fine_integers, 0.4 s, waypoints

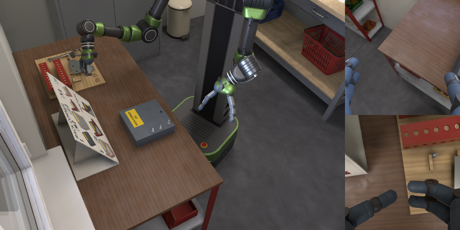R 635 -366 107, 23 -10 -97, -45 -89 -2, 14, tips 0 -16 129, 12 15 131, -12 15 131. L 511 337 214, 62 16 -77, 12 -99 -11, 126, tips 0 75 145, 12 -74 147, -12 -74 147. Base. Camera 1387 736 1229, -54 -39 -74, -62 78 4
63541,-36618,10734,29917,-7072,3875,1398,0,-1607,12939,1151,1525,13098,-1152,1477,13065,51134,33727,21395,-28224,-1206,-10059,12610,0,7519,14543,1152,-7409,14653,-1151,-7409,14653,0,0,0

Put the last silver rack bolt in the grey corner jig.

64567,-45939,7389,29078,-9810,653,1434,0,-1693,12868,1151,1536,13135,-1151,1428,13083,51141,33696,21402,-28227,-1212,-10061,12610,0,7520,14542,1152,-7410,14652,-1151,-7410,14652,5,-3,2
